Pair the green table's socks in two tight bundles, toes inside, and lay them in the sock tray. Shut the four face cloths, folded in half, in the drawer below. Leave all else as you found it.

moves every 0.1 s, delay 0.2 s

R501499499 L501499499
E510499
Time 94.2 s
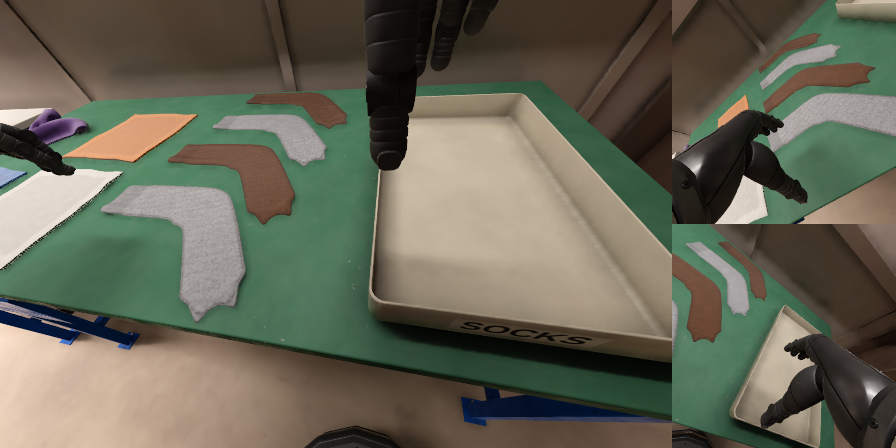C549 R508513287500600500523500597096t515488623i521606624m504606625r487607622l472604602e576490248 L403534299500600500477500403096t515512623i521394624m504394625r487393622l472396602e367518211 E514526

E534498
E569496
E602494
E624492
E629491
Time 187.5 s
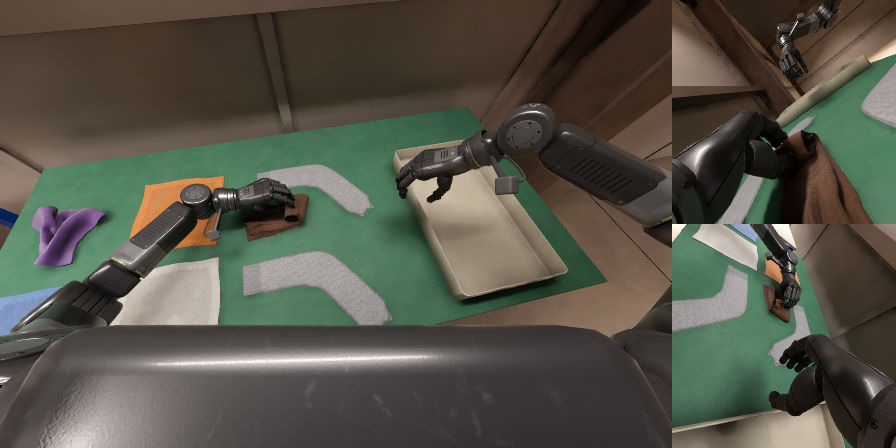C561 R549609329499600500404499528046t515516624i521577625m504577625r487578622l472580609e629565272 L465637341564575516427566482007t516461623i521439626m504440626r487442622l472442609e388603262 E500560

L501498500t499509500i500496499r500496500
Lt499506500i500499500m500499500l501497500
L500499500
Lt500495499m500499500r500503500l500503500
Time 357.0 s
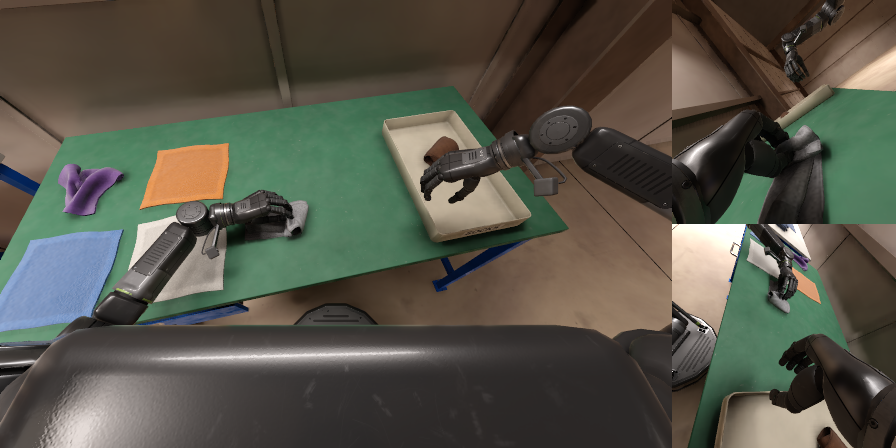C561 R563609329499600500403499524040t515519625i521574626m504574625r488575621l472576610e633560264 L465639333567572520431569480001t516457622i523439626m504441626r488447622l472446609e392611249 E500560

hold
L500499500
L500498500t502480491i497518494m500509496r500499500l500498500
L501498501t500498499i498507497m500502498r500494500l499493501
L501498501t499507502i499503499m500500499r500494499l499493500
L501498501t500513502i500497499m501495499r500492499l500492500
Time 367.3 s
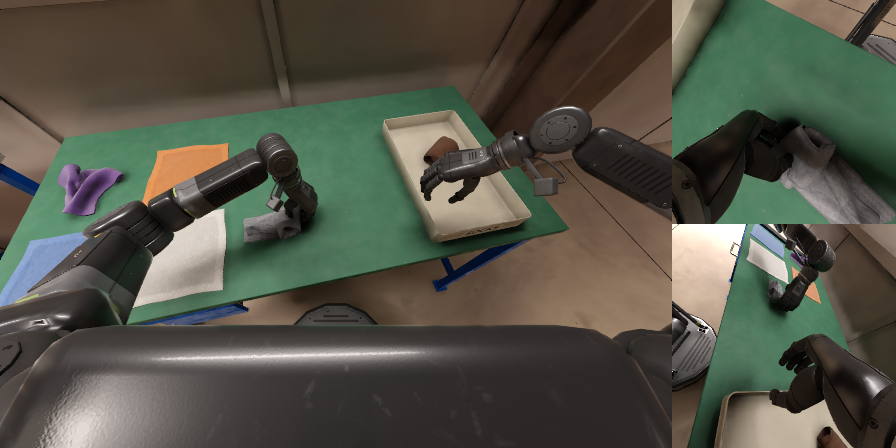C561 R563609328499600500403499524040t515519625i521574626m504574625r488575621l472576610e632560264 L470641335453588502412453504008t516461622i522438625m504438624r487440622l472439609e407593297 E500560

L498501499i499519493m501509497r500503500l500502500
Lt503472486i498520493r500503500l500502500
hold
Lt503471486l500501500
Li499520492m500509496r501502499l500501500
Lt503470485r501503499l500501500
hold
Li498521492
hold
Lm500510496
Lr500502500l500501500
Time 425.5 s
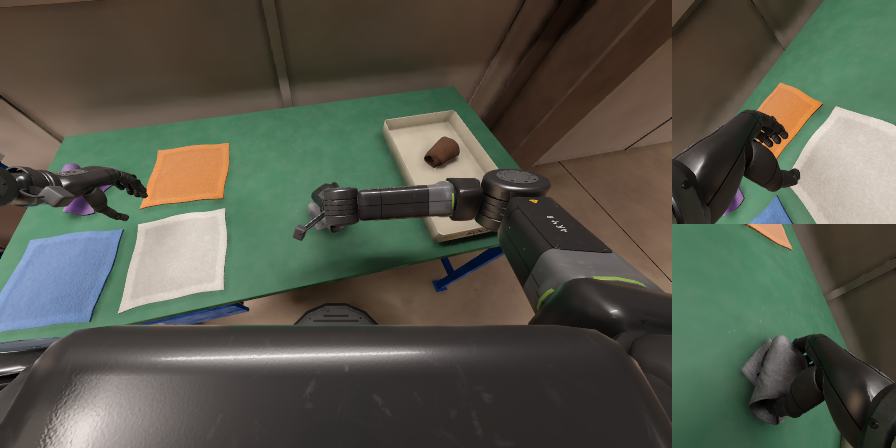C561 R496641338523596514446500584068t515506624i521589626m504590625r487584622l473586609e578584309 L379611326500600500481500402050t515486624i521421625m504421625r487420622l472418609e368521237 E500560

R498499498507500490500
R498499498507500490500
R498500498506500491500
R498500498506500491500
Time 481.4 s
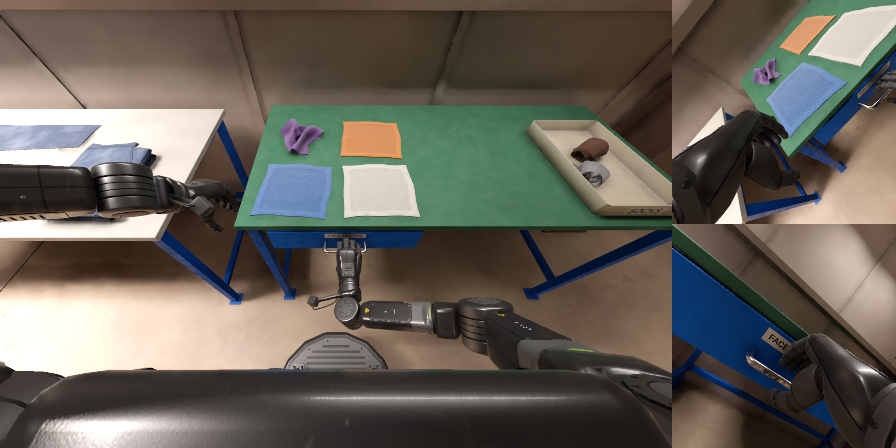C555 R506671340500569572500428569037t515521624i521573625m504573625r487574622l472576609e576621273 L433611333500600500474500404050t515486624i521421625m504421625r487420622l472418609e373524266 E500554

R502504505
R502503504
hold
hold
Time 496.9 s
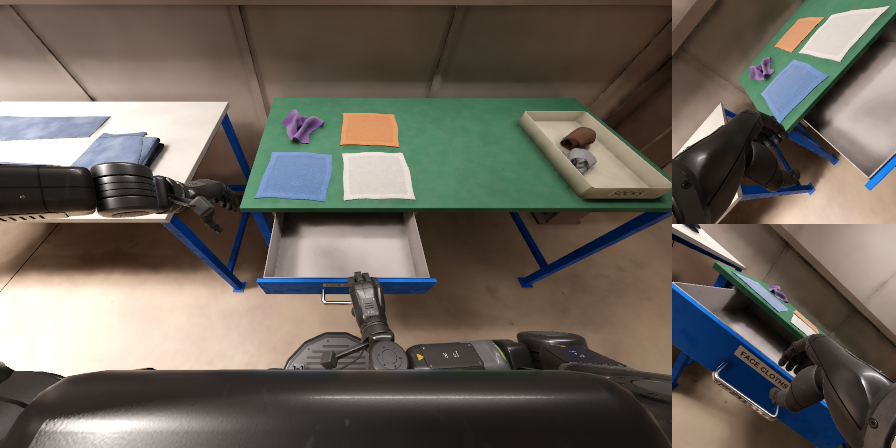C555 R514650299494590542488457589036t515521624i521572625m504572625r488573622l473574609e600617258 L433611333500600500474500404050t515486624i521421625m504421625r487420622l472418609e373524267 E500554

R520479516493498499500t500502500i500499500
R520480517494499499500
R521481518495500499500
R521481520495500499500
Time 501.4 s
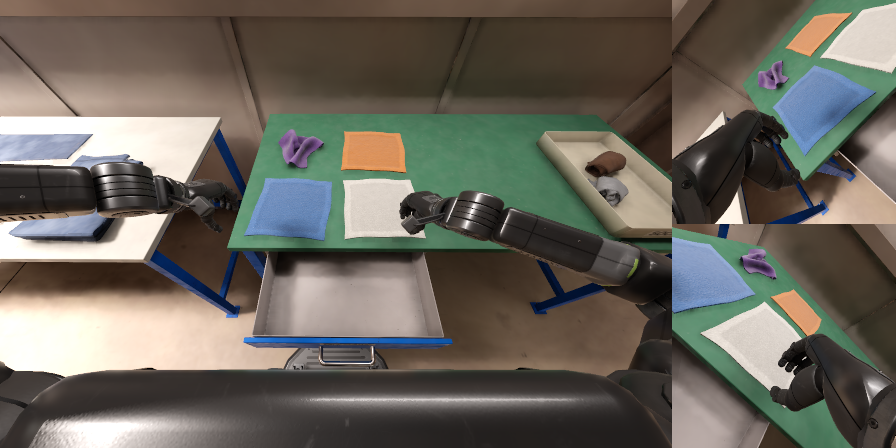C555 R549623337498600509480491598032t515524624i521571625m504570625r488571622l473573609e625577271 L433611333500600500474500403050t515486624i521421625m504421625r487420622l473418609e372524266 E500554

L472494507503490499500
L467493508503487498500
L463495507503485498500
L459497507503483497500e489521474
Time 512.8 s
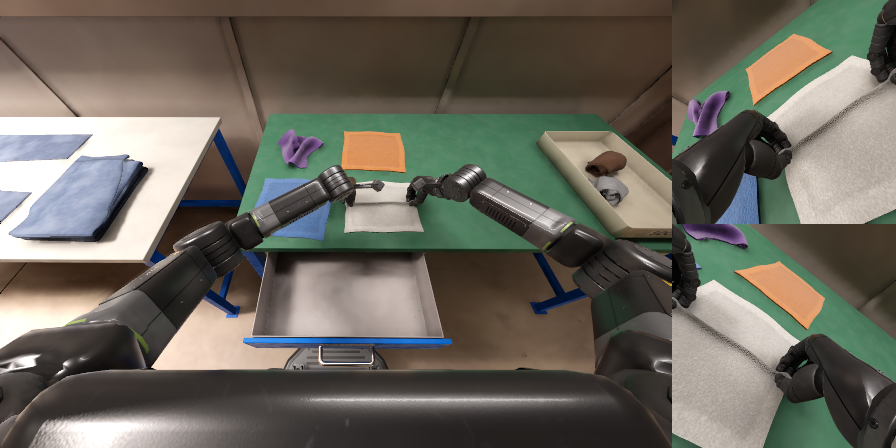C555 R564645372486599499489499599001t517543621i520559625m504559624r488555621l473557609e614584282 L513645372514599499489501401000t516457621i520442624m504443623r488444622l473443609e438599303 E500554

Lt503475487
Rt502525487r500499500l499499500 Li500518493m500508497l500501500
Lt503474486r500501500l500501500
Ri497482493 Ll500501500
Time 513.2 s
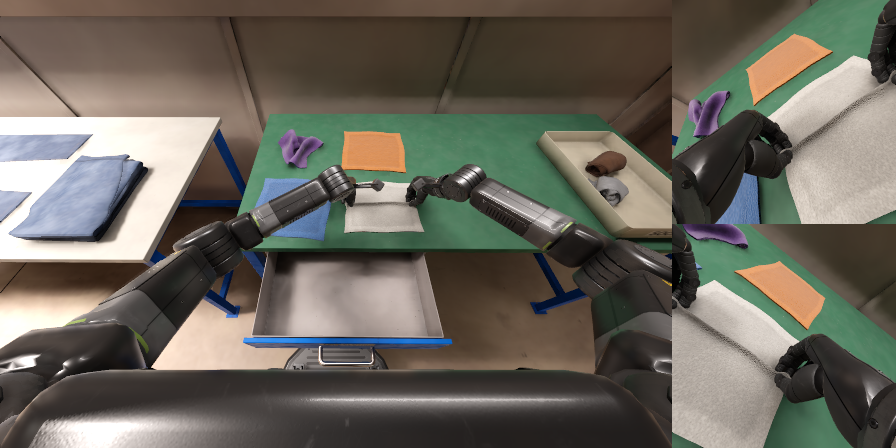C555 R564645372486599499489499599000t518543622i523559625m504558624r488554621l473557609e614584282 L513645372514599499489501401000t516457622i521442625m504443624r487446622l472444609e438599303 E500554

Rm500491497l500499500 Lm501507498r500501500
Rt502526487i498481493 Ll500501500
hold
R500503498t503527486i499480492r500499500l500499500
R500501498m501491496 L499501499m500507497
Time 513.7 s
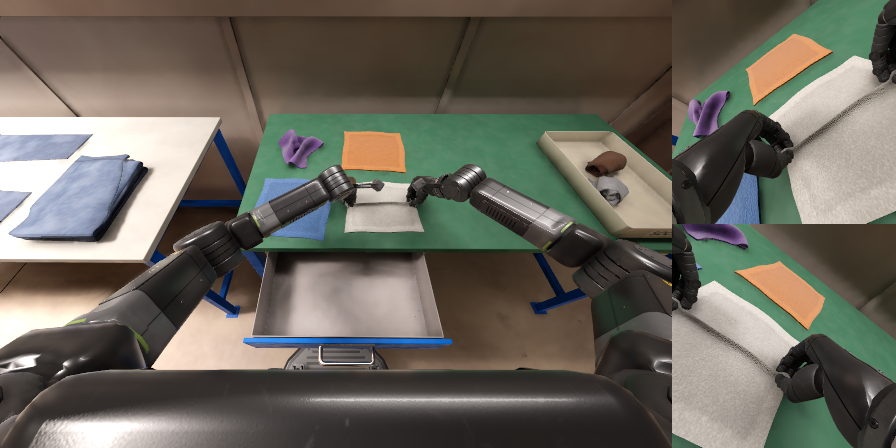C555 R564644372486599499489499599000t517543622i521559625m503557625r488553621l472555609e614584282 L513645372514599499489500401000t518457622i524443625m504445624r487447622l472445609e438599303 E500554

R500496498l500499500 L499495499
R501487498 L499486499
R501475499499501500500 L498474499i496518493
R500464499 L498464499500500499500t502474486r500501500
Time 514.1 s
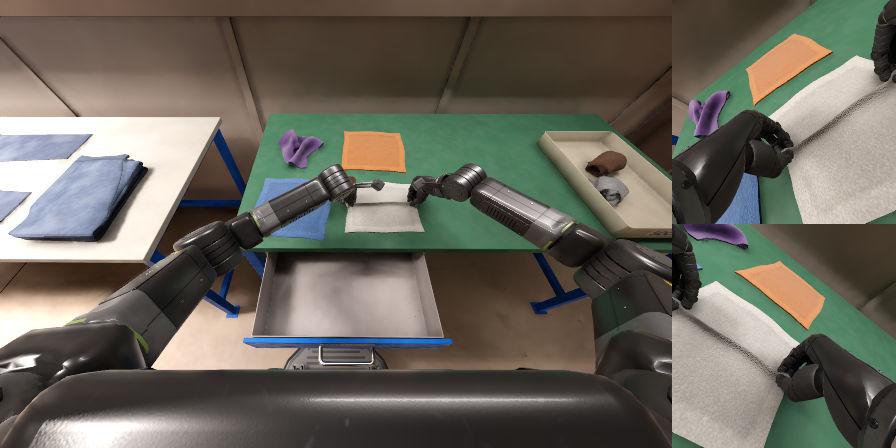C555 R564644372486599499489500599000t515544622i518559625m503556625r488552621l472554609e614584282 L513644372513599499490500401000t518456622i524442625m504445624r488447622l472445609e438598303 E500554

R499458499 L497458498
R498456498 L497455498t503473486i499519492l500501500
R498453498 L497453498e497480512
R497454497 L497455497
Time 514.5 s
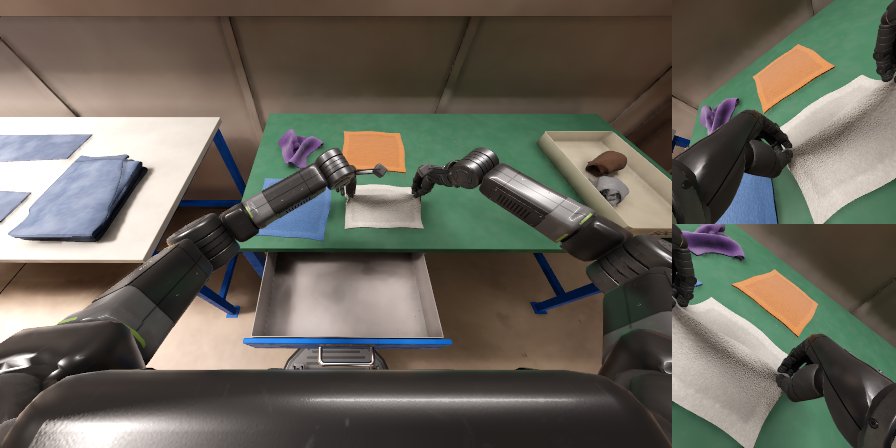C555 R564631371486599498490500599000t515543622i517559625m503556624r488552621l472554609e616580282 L513631372514599499490500401000t517456622i521442625m504446623r488448622l472446609e437595305 E500554

R496461496 L496462496m501507497r500501500
R494470494 L495471494t501473485l500501500
R491482491 L490481492i495519492
R485489487 L485489487
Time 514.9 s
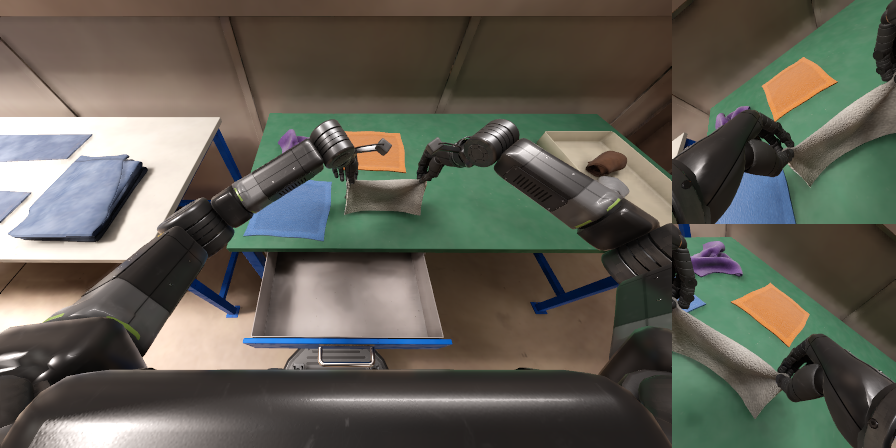C555 R564615371486599498490500600000t515543622i517559625m503556624r488552621l472554609e618574283 L512615371514599499490500401000t519456622i525443625m504446623r487449622l472446609e435589308 E500554

R478493480e501497500 L477494481
R471494474 L472495474
R468495469 L468495469
R466496466 L467496466499501500500
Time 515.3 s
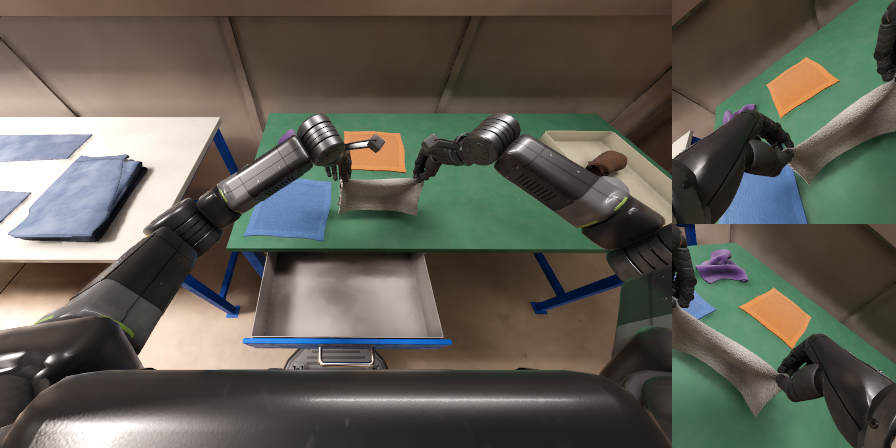C555 R558611365486599498490500600000t515543622i517559625m503556624r488552621l472554609e619573283 L505611365514599499490500401000t518456622i524442626m505447623r488449622l472447609e430588308 E500554

R469497465 L469498465
R473498465 L473499466e469503485
R478500465 L478500466
R482502465 L482501466
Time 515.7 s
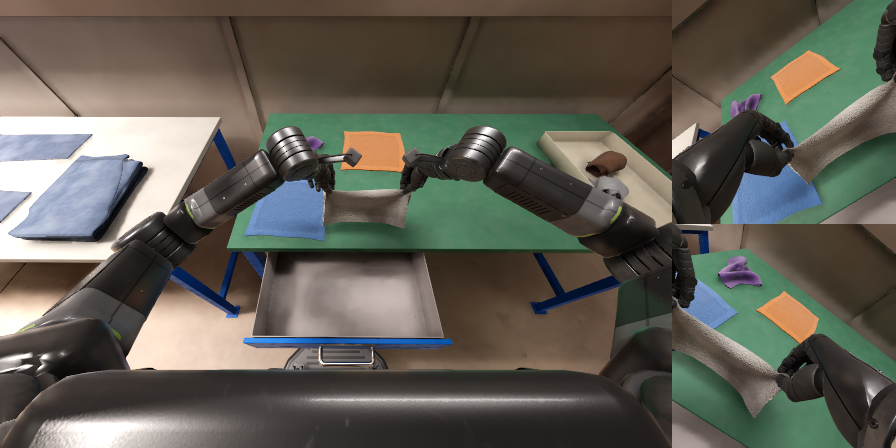C555 R546610353486599499490500600000t515543622i517559625m503556624r488552621l472554609e619574283 L494610353514599498489500401000t518456622i524442626m505447623r488449622l472447609e417591302 E500554

R485504465 L485504465
R486505465 L486505465
R487507464499500500500 L488507464
R489508464e501504495 L489508464
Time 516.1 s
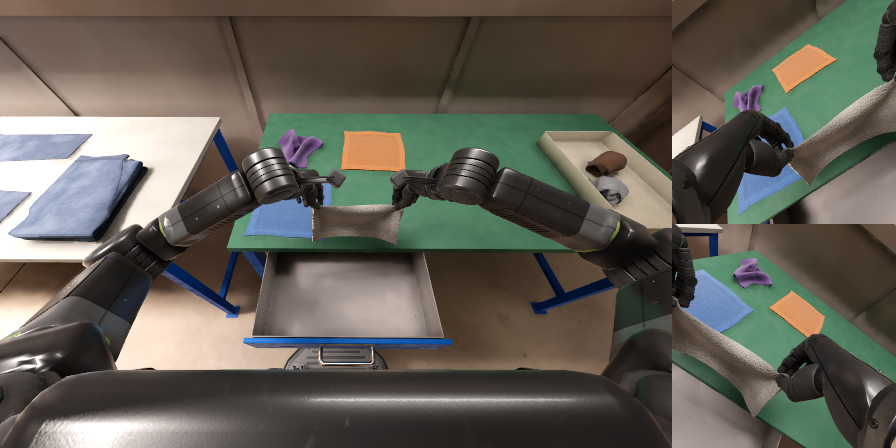C555 R539611340486599499490500600000t515543622i517559625m503556624r488552621l472554609e619576282 L487611341514599498489500401000t518456622i524442626m505447623r488449622l472447609e408593297 E500554

R492508469e502503495 L492508470
R495506477 L495506477
R497503488 L498504488
R499501495
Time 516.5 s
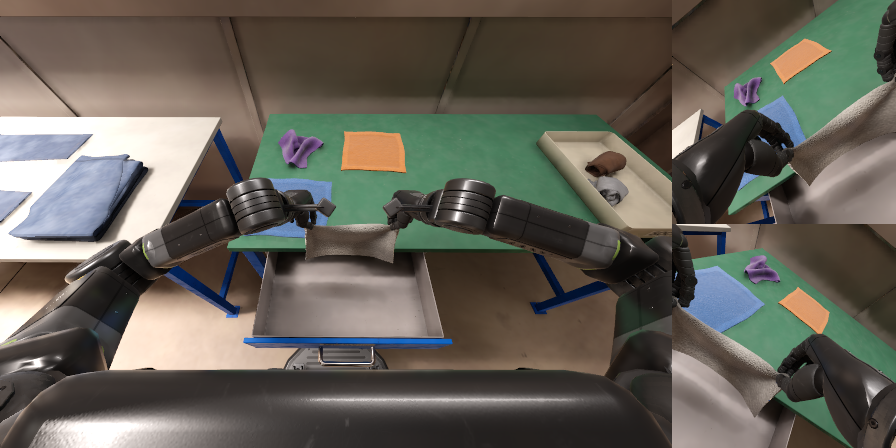C555 R535615328486599498490501600000t515543622i517559625m503556624r488552621l472554609e620578280 L483615329514599498489500401000t518456622i524442626m505447623r488449622l472447609e402596290 E500554

hold
L499499500
hold
hold
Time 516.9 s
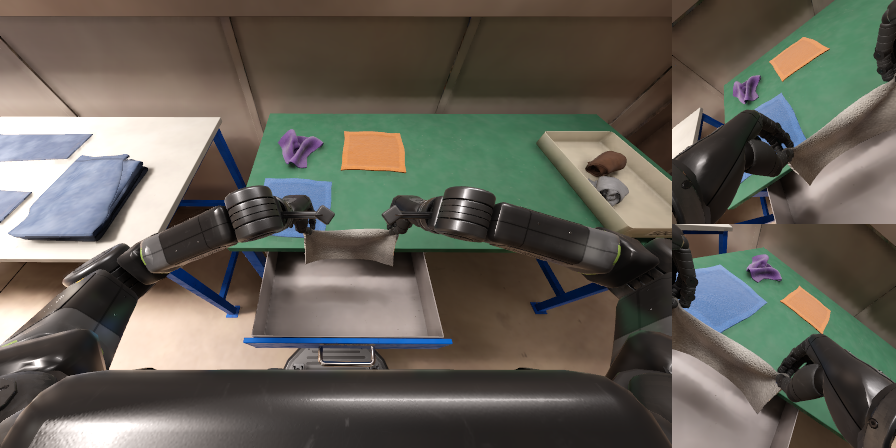C555 R535615326486599498490501600000t515543622i517559625m503556624r488552621l472554609e620578279 L483615326514599498489499401000t518456622i524442626m505447623r488449622l472447609e401597289 E500554

hold
hold
hold
hold
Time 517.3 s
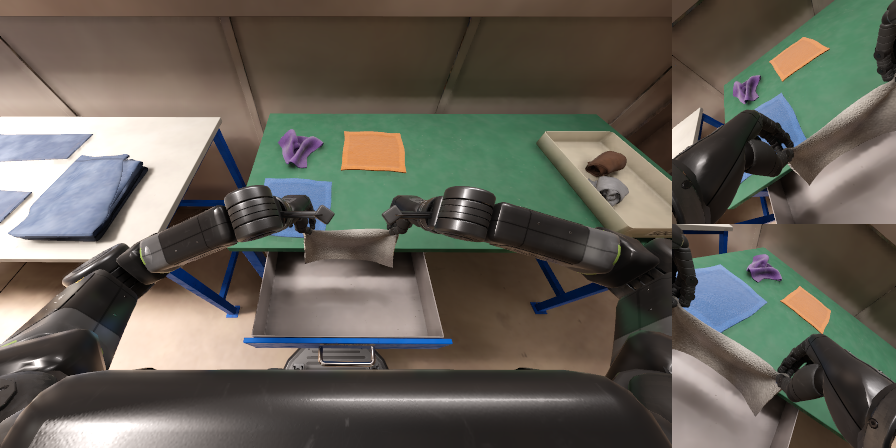C555 R535615326486599498490501600000t515543622i517559625m503556624r488552621l472554609e620578279 L483615326514599498489499401000t518456622i524442626m505447623r488449622l472447609e401597289 E500554

hold
hold
hold
hold
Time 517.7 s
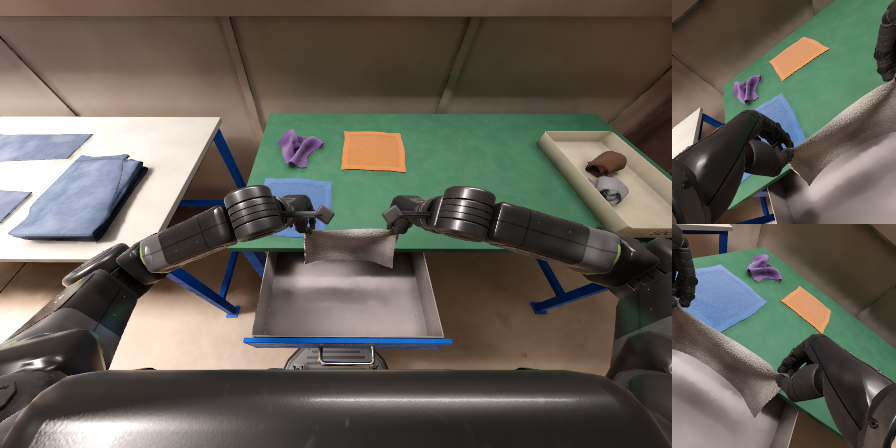C555 R535615326486599498490501600000t515543622i517559625m503556624r488552621l472554609e620578279 L483615326514599498489499401000t518456622i524442626m505447623r488449622l472447609e401597289 E500554

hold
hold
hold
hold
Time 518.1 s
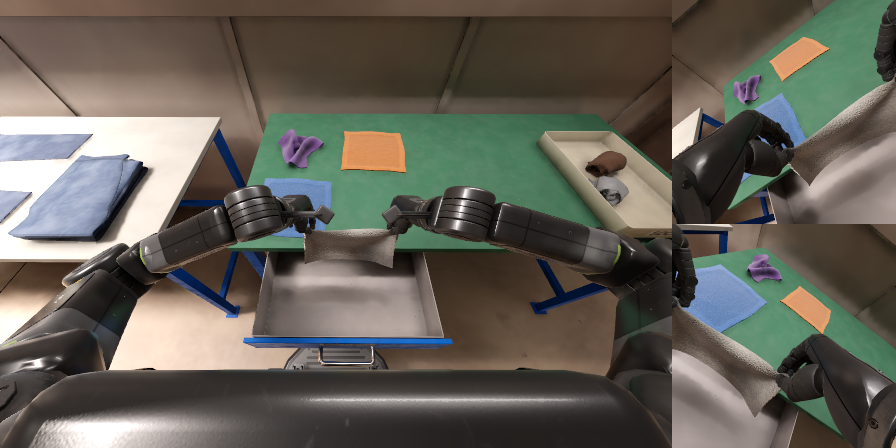C555 R535615326486599498490501600000t515543622i517559625m503556624r488552621l472554609e620578279 L483615326514599498489499401000t518456622i524442626m505447623r488449622l472447609e401597289 E500554

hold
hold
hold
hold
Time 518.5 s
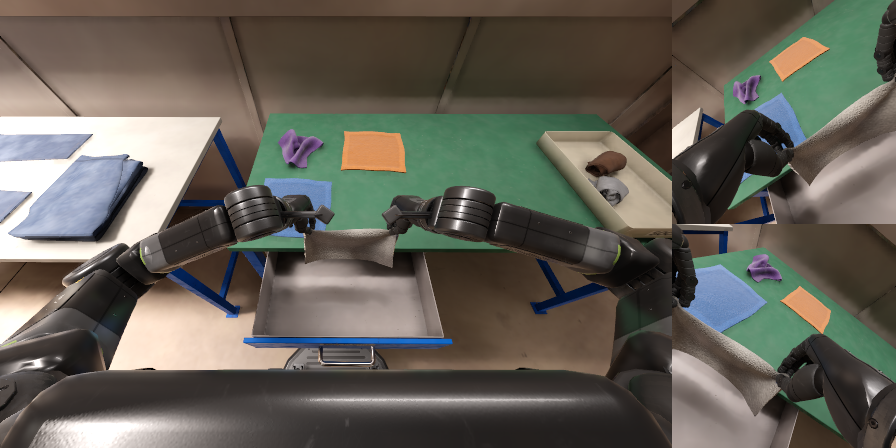C555 R535615326486599498490501600000t515543622i517559625m503556624r488552621l472554609e620578279 L483615326514599498489499401000t518456622i524442626m505447623r488449622l472447609e401597289 E500554

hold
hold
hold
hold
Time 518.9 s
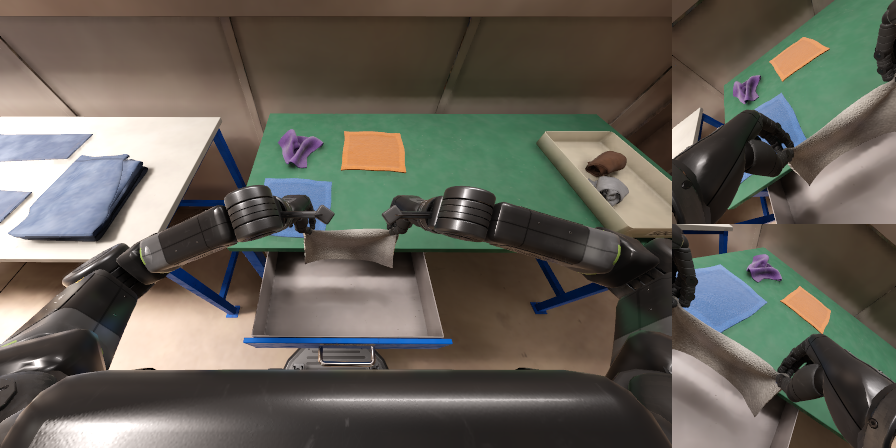C555 R535615326486599498490501600000t515543622i517559625m503556624r488552621l472554609e620578279 L483615326514599498489499401000t518456622i524442626m505447623r488449622l472447609e401597289 E500554

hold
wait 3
R499504497502501500500 L500504497501500500500
R499510494503501500500 L499510494503500500500
R499517490504500499500 L499517490505500500500
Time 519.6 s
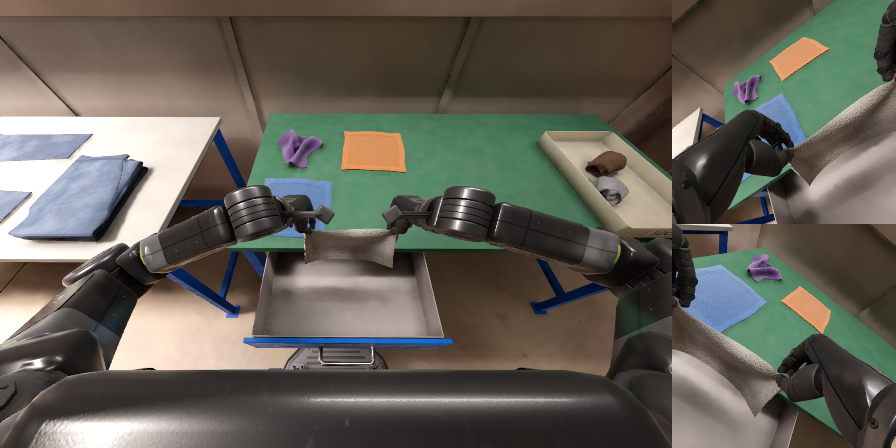C555 R535615326486599498490501600000t515543622i517559625m503556624r488552621l472554609e620578279 L483615326514599498489499401000t518456622i524442626m505447623r488449622l472447609e401597289 E500554

R499520489505500499500 L498521488506500500500
R498523490506500500500 L498523488506500500500
R498524492507500500500 L498524490506500500500e491508482
R499524495509500500500 L499524494508500500500
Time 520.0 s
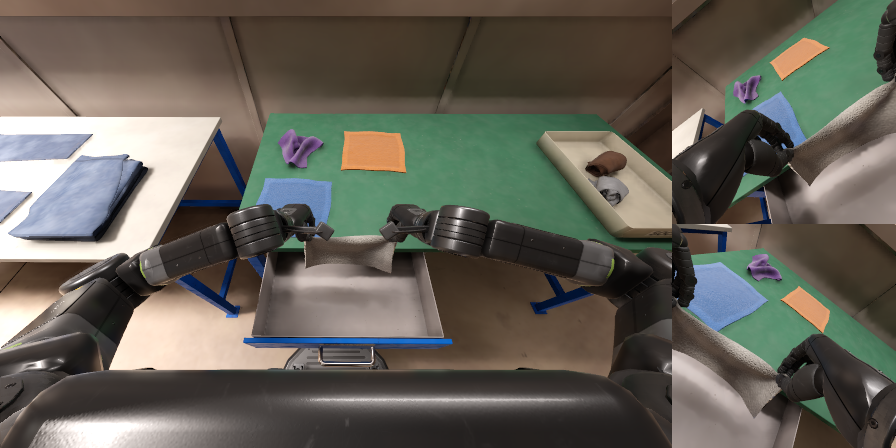C555 R535621323487599502491496599000t515544622i517559625m503556624r488552621l472554609e620582276 L483621324514599503489505401000t518456622i524442626m505447623r488449622l472447609e399600284 E500554

R499524498511500500500 L499524498511500500500
R500524500513500500500 L500524500513500500500
R500524500514500500500 L500523501514500500500
R500524501514500500500e498514484 L500524501514500500500
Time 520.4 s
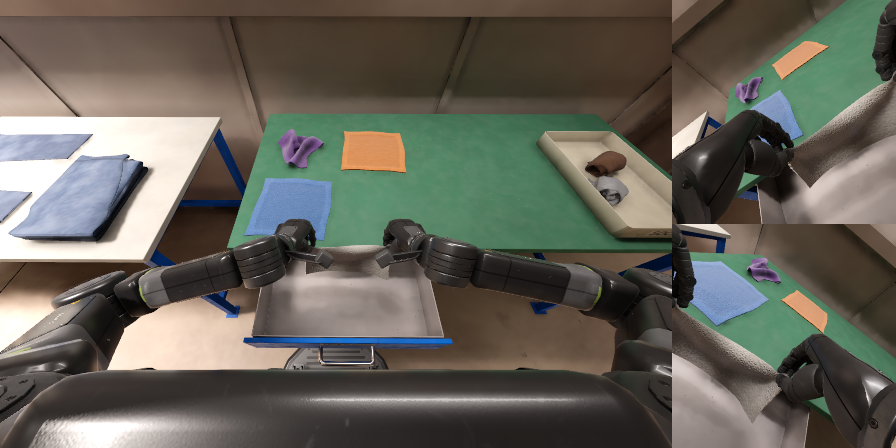C555 R534630322487598514491485598000t515544622i517559625m503556625r488552621l472554609e620587271 L482630322514598513489515402000t518456622i524442626m505447623r488449622l472447609e396603277 E500554

R499524501514500500500t504527486e497514485 L499524501514500500500
R500523501513500500500r500499500e496515486 L499524500513500500500t501473485
R500524499512500500500l500499500e495516486 L500525499512500499500i496520491
R500524495509500500500i502478492m502490496e495514488 L500525496508500499500
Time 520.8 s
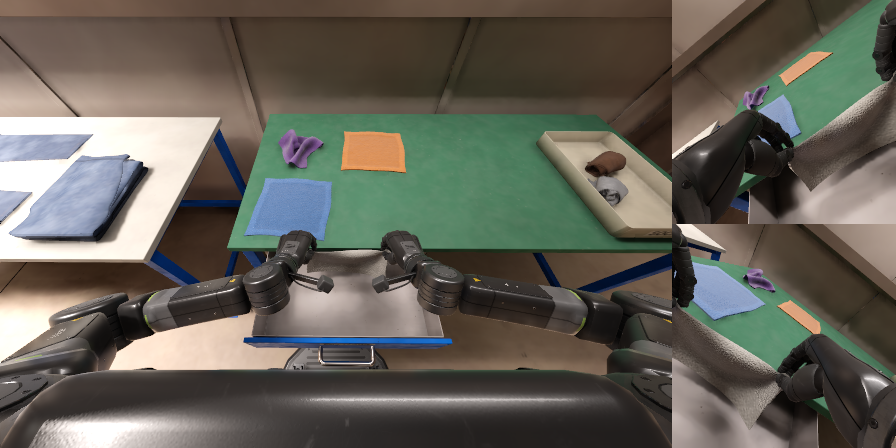C555 R534639323487594531490468594000t515544622i517559626m503556625r488552621l472554609e620593265 L482639323514594531489532406000t519456622i524442626m505447624r488449622l472447609e395608270 E500554

R499524492i502478491 L500524492505500500500
R499522487 L500521487m500507497
R500517484499500500500t503527485i504478491l500499500 L500517483500500500500
R500511483 L499511483
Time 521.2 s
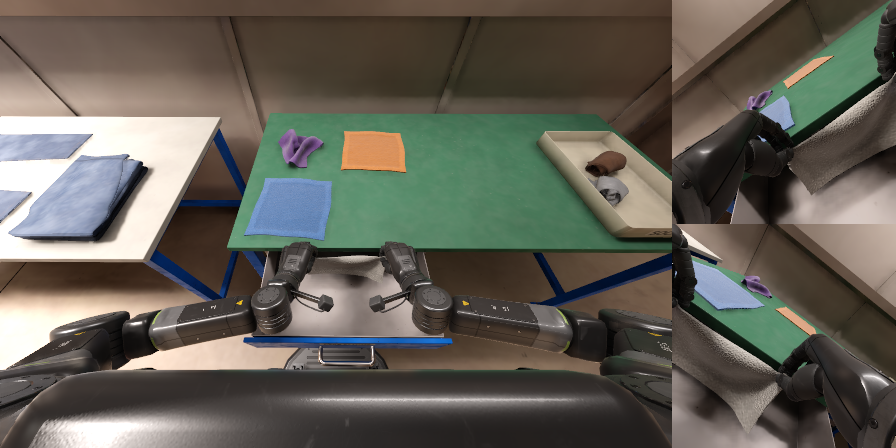C555 R534648322487590542490457590000t516544622i516559626m504556625r488551621l472553609e618598260 L482648322514590542489543410000t519455622i524442626m505446624r488449622l472447609e395611263 E500554

R500506485 L499507485499500500500
R500503491 L499503491499500500500
Rm500490495
R500500500
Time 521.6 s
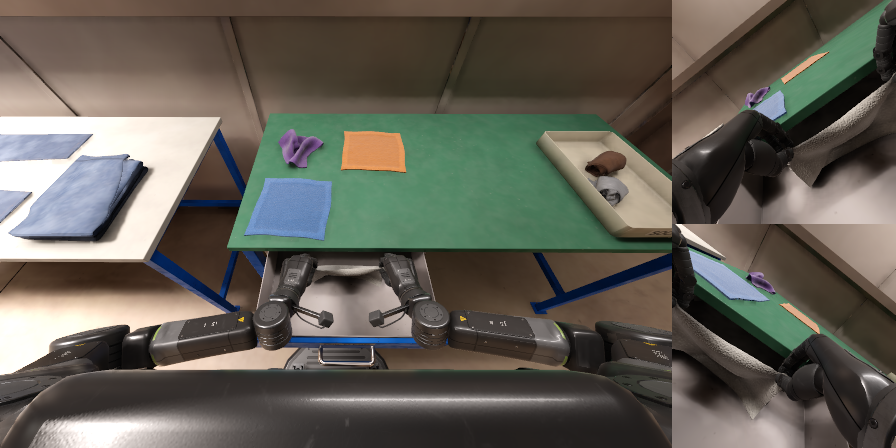C555 R534653316487590541490457590000t516544622i516559626m504556625r488551621l473552609e618600256 L482653316514590542489543411000t519456622i524442626m504447624r488449622l472447609e395613258 E500554

hold
Rr500499500
hold
hold
